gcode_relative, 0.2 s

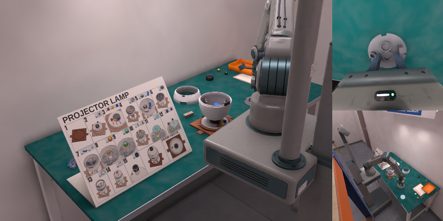R 339 -396 16, -1 0 -100, 26 -97 0, 40. Base. Camera -414 937 790, 63 -61 -48, -72 -69 -5

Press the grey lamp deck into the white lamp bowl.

G91 G1 X0.1 Y0.0 Z-0.4 A0.0 B0.0 C0.0 S0.0
